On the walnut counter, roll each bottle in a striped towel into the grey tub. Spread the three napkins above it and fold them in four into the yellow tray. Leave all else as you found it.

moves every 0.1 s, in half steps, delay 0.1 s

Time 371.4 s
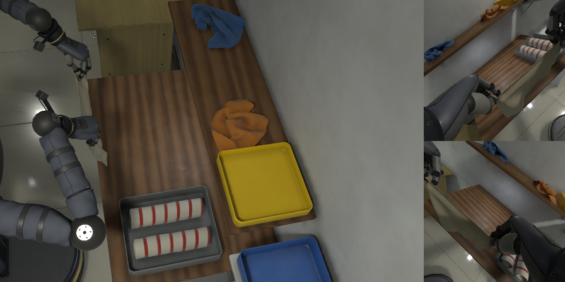C557 R442811445492598515588500548000t514550623i522556627m504554626r488546619l473549610e459790357 L427811506500599483400500502000t516444618i529448625m503449624r488452622l473449609e336773558

hold
hold
R498498499500500500500
hold
R500500500 L500500500
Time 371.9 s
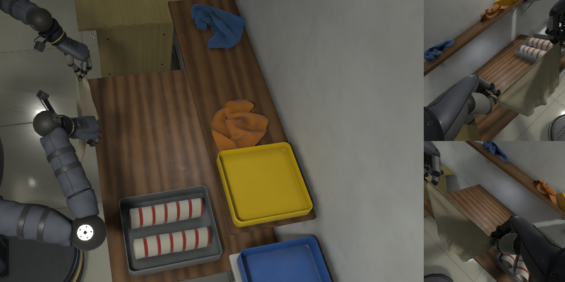C557 R442812445491598515588500548000t514550623i522556627m504554626r488546619l473549610e459790357 L427811506500599483400500502000t516444618i529448625m503449624r488452622l473449609e336773558

hold
hold
Li491516493
hold
Li492517492
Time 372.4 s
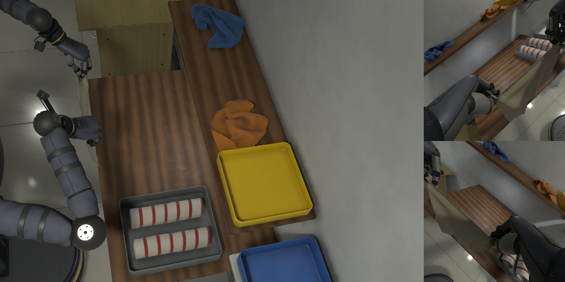C557 R443812445491598515588500548000t514550623i522556627m504554626r488546619l473549610e459790357 L428811506500599483400500502000t514443618i525446626m503448624r488452622l473449609e336773558

Li494520491
Ll500501500
Lm502508496
hold
hold
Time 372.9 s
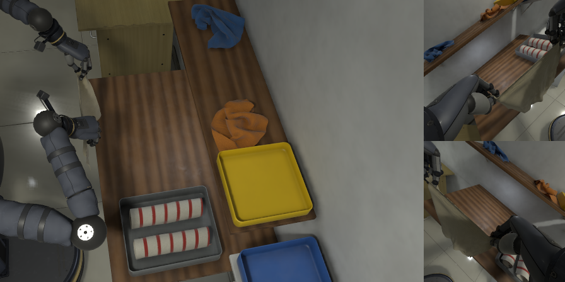C557 R443812445491598515588500548000t514550623i522556627m504554626r488546619l473549610e459790357 L428811506500599483400500502000t514443618i525446626m503448624r488452622l473450609e336773558

Lt505483490
hold
hold
Lt505483489r500501500
hold
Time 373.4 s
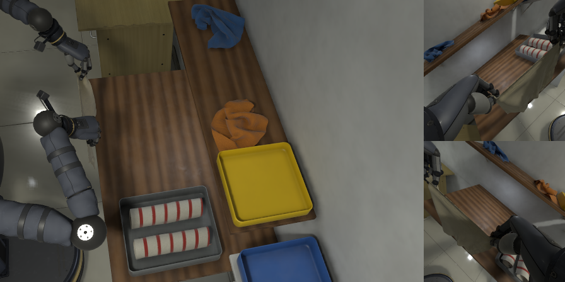C557 R443812445491598515588500548000t514550623i522556627m504554626r488546619l473549610e459790357 L428811506500599483400500502000t514443618i525445626m503448624r488452622l473450609e336773558

hold
hold
hold
hold
hold
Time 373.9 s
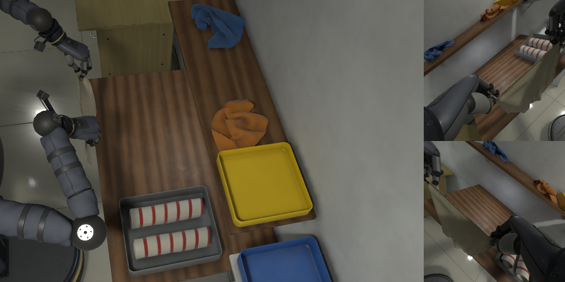C557 R443812445491598515588500548000t514550623i522556627m504554626r488546619l473549610e459790357 L428811506500599483400500502000t514443618i525445626m503448624r488453622l473450609e336773558

hold
hold
hold
hold
hold
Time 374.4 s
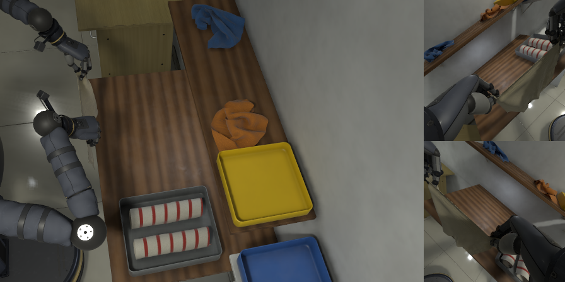C557 R443812445491598515588500548000t514550623i522556627m504554626r488546619l473549610e459790357 L428811506500599483400500502000t514443618i525445626m503448624r488453622l473450609e336773558

hold
hold
hold
hold
hold
hold
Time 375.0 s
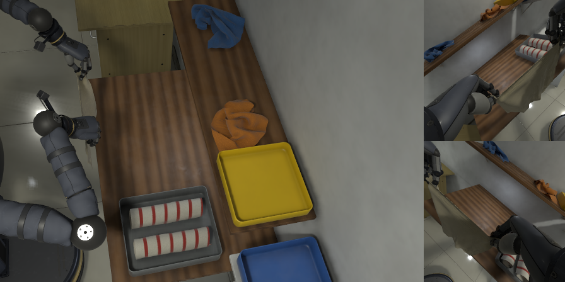C557 R443812445491598515588500548000t514550623i522556627m504554626r488546619l473549610e459790357 L428811506500599483400500502000t514443618i525445626m503448624r488453622l473450609e336773558

hold
hold
hold
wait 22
R498500499 L498502499
R497504498500498500500 L496506499499502502500
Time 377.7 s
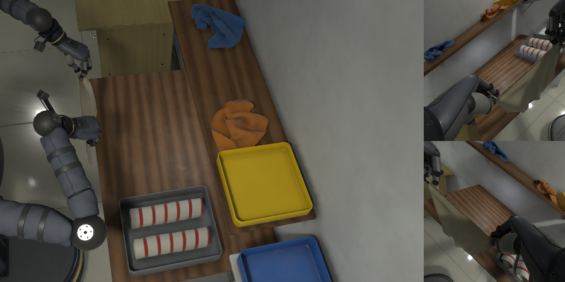C557 R443812445491598515588500548000t514550623i522556627m504554626r488546619l473549610e459790357 L428811506500599483400500502000t514443618i525445626m503448624r488453622l473450609e336773558

R494510495500496503500 L494512498498504503500
R491514496499496504500 L492516497498506503500
R491522496500494503500 L491524496498506503500
R489530494500494503500 L490530497498506503500
R489536494502494504500 L490536497496506502500
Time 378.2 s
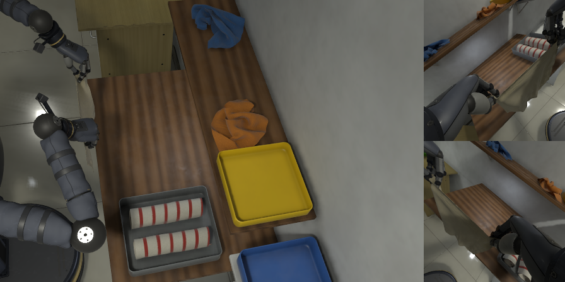C557 R440816445488598515586502551000t514550623i522556627m504554626r488546619l473549610e459794355 L426816505496598481400497506000t514443618i525445626m503448624r488453622l473450609e336781559

R491540496503494502500 L490540497496506499500
R495544496503494500500 L493546500497506498500
R497548498504496498500 L497548500497504498500
R497550498505496496500 L497550500498504496500
R498550496504496495500 L498550499499504494500
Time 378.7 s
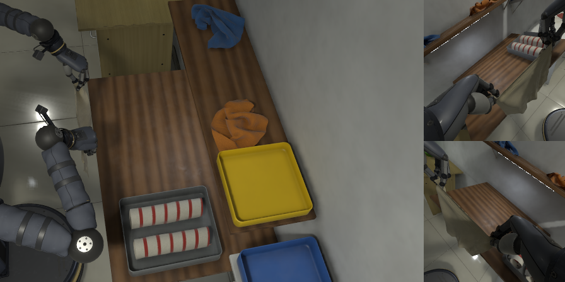C557 R439827444487598518583501555000t514550623i522556627m504554626r488546619l473549610e456804350 L424828504497598478401499510000t514443618i525445626m503448624r488453622l473450609e335806557

R500550497504498495500 L498548499499502494500
R501550498505498496500 L499548502499502494500
R501552498506496495500e482530477 L499550502498504493500
R500550497505496494500 L500550500498504493500
R500550497504498495500 L500548500498502493500
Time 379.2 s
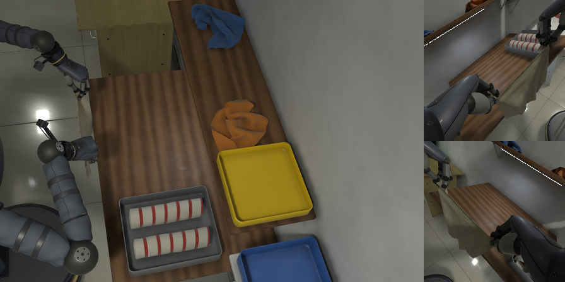C557 R439841444490597521582495557000t514550623i522555627m504554626r488546619l473549610e453812345 L424841504502597477401505513000t514443618i525445626m503448624r488453622l473450609e329820550

R501550498505498496500 L502548501498502496500
R506550499 L505548504498502496500
R510548500502498497500 L509546504500502497500
R516544502 L515544503
R520544503498498499500 L521542505502502501500
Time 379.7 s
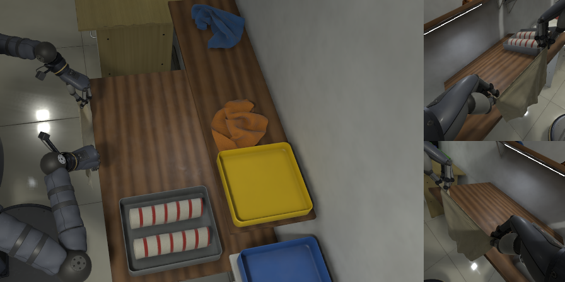C557 R440853444493597524581492558000t514549623i522555627m504554626r488546619l473549610e448820341 L425854505504597476401508514000t514443618i525445626m503448624r488453622l473450609e326827546

R528542506496500502500e497504498 L525538506
R531540508496500502500 L531536508502500504500
R534538508496500502500 L534536508504500505500
R534538508495500504500 L536536509504500505500
R535536506495502504500 L536536509504498505500
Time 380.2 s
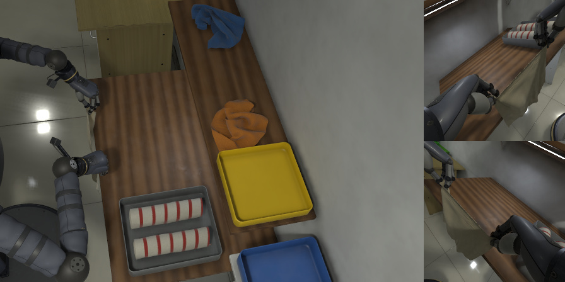C557 R447864446491597521581495559000t514550623i522555627m504555626r488546619l473549610e447821342 L432864506501597478401504515000t514443618i525445626m503448624r488453622l473450609e334831546

R537534507495502504500 L534534511504498505500
R537534507493502502500 L534532511504496505500
R537532510493504502500 L537530510502496507500
R540530510494506505500 L542528511502494507500
R543528509494506505500e509496522 L543524512504494508500
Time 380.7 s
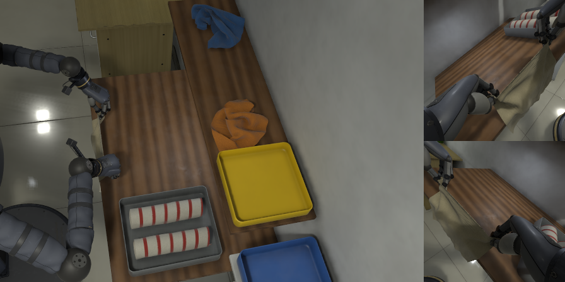C557 R456873448487598516582502557000t514550623i522556627m504554626r488546619l473549610e448823346 L441873508495598480401498512000t514443618i525445626m503448624r488453622l473450609e345838543

R544526510494506505500e511494523 L543524512505492506500
R544524510495506504500e509498524 L544522510504492505500
R544520510495506504500 L543520512502494507500
R544516510495506504500 L543516512502496507500
R546514512495504504500 L543512512504496505500
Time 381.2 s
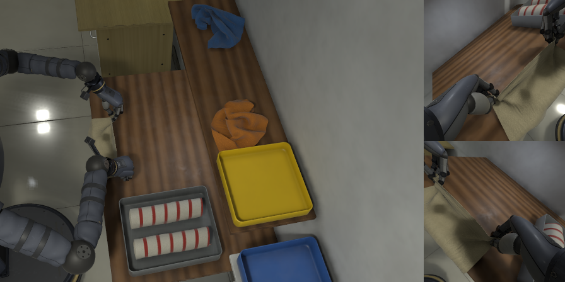C557 R466879451484598512585508552000t514550623i522556627m504554626r488546619l473549610e450822351 L451879511491598482401492507000t514443618i526445626m503448624r488453622l473450609e355842539

R547512510495504504500 L544510510502496504500
R547506510 L544508510502498504500
R547504510499500502500 L544504510500500503500
R544504510498498503500 L543502512500500503500
R544502510 L543502512500500503500
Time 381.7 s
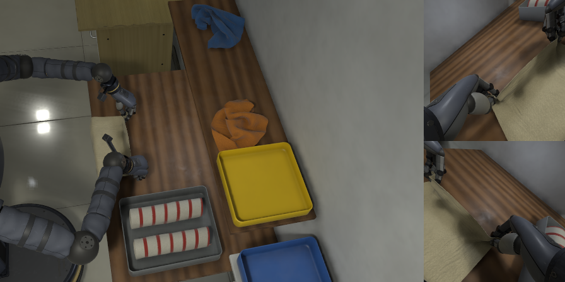C557 R479882454480598509586513550000t514550623i522556627m504554626r488546619l473549610e452821359 L464882514486598483401487505000t514443618i526445626m503448624r488453622l473450609e370843535

R544502510499500502500e508486526 L543504512500500503500
R547502510498500503500 L544502510500500503500
R547502510 L544502510500500503500
R546504509499500502500 L544502510500502503500
R544502510499500502500 L543502512500500503500
